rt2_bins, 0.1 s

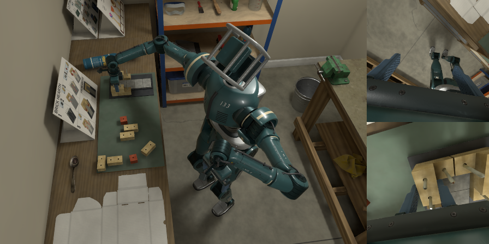R 366 -622 75, 0 -1 -100, -45 -89 1, 38. L 353 297 377, 0 0 -100, 0 -100 0, 110. Base. Camera 777 664 1478, -35 -48 -80, -83 56 2

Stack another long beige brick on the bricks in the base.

0 128 128 127 128 127 128 139 128 128 128 128 128 128 0 128 128 128
